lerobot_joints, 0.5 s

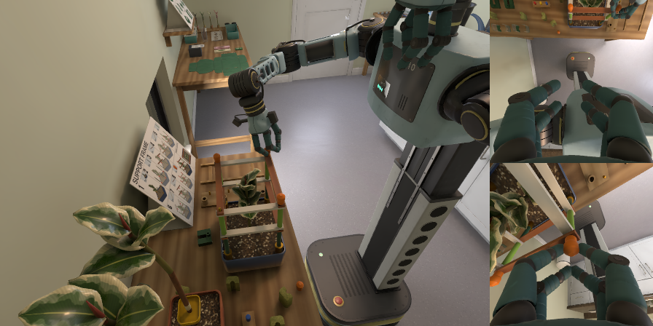R joints 73 25 -74 88 -84 98 3, 429 -44 332, -32 17 -93, -51 -86 2, 14, tips 18 -15 130, 19 15 130, -19 5 127, -19 -5 127. L joints 157 47 -94 117 -27 107 -11, 224 140 654, 0 0 -100, 0 -100 0, 30, tips 19 23 131, 19 -23 131, -19 -23 131, -19 23 131. Torso joints 823. Base. Camera 564 592 834, -6 -76 -65, -99 12 -6
{"right_j1.pos": 73.2, "right_j2.pos": 25.2, "right_j3.pos": -73.9, "right_j4.pos": 88.1, "right_j5.pos": -84.3, "right_j6.pos": 98.3, "right_j7.pos": 3.5, "right_grip.pos": 13, "right_thumb_x.pos": 17.8, "right_thumb_y.pos": -15.5, "right_thumb_z.pos": 129.7, "right_index_x.pos": 18.6, "right_index_y.pos": 15.2, "right_index_z.pos": 130.1, "right_middle_x.pos": -18.6, "right_middle_y.pos": 5.2, "right_middle_z.pos": 126.6, "right_ring_x.pos": -18.6, "right_ring_y.pos": -4.7, "right_ring_z.pos": 126.8, "left_j1.pos": 156.8, "left_j2.pos": 46.5, "left_j3.pos": -93.5, "left_j4.pos": 116.7, "left_j5.pos": -27.0, "left_j6.pos": 106.9, "left_j7.pos": -11.1, "left_grip.pos": 27, "left_thumb_x.pos": 18.6, "left_thumb_y.pos": 23.1, "left_thumb_z.pos": 131.0, "left_index_x.pos": 18.6, "left_index_y.pos": -23.1, "left_index_z.pos": 131.4, "left_middle_x.pos": -18.6, "left_middle_y.pos": -23.1, "left_middle_z.pos": 131.4, "left_ring_x.pos": -18.6, "left_ring_y.pos": 23.1, "left_ring_z.pos": 131.4, "t1.pos": 822.7, "forward.pos": 0.0, "left.pos": 0.0, "turn_left.pos": 0.0}

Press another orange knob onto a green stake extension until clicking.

{"right_j1.pos": 71.7, "right_j2.pos": 25.0, "right_j3.pos": -74.9, "right_j4.pos": 86.8, "right_j5.pos": -85.5, "right_j6.pos": 96.9, "right_j7.pos": 1.9, "right_grip.pos": 0, "right_thumb_x.pos": 18.6, "right_thumb_y.pos": 8.5, "right_thumb_z.pos": 117.7, "right_index_x.pos": 18.6, "right_index_y.pos": -20.0, "right_index_z.pos": 107.9, "right_middle_x.pos": -18.6, "right_middle_y.pos": -19.7, "right_middle_z.pos": 109.6, "right_ring_x.pos": -18.6, "right_ring_y.pos": 20.0, "right_ring_z.pos": 110.2, "left_j1.pos": 156.4, "left_j2.pos": 46.3, "left_j3.pos": -93.8, "left_j4.pos": 116.2, "left_j5.pos": -27.5, "left_j6.pos": 107.0, "left_j7.pos": -11.5, "left_grip.pos": 27, "left_thumb_x.pos": 18.6, "left_thumb_y.pos": 23.1, "left_thumb_z.pos": 130.3, "left_index_x.pos": 18.6, "left_index_y.pos": -22.8, "left_index_z.pos": 131.5, "left_middle_x.pos": -18.6, "left_middle_y.pos": -22.9, "left_middle_z.pos": 131.5, "left_ring_x.pos": -18.6, "left_ring_y.pos": 22.9, "left_ring_z.pos": 131.5, "t1.pos": 822.0, "forward.pos": 0.2, "left.pos": 0.0, "turn_left.pos": 0.0}
